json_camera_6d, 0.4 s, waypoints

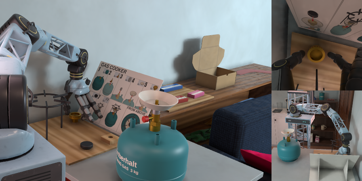R -286 110 1849, -6 95 30, 84 21 -51, 74, tips 0 -50 176, 30 125 157, 0 47 178, -30 122 159. Camera 1454, 7 -95 -30
{"arm": {"position": [-0.286, 0.110, 1.849], "rotation": [0.545, -0.219, 0.809, 0.836, 0.214, -0.505], "gripper": 0.074, "thumb": [0.000, -0.050, 0.176], "index": [0.030, 0.125, 0.157], "middle": [0.000, 0.047, 0.178], "ring": [-0.030, 0.122, 0.159]}}

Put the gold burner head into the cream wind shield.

{"arm": {"position": [-0.287, 0.111, 1.850], "rotation": [0.545, -0.220, 0.809, 0.836, 0.215, -0.505], "gripper": 0.066, "thumb": [0.000, -0.045, 0.176], "index": [0.030, 0.125, 0.157], "middle": [0.000, 0.042, 0.178], "ring": [-0.030, 0.124, 0.157]}}
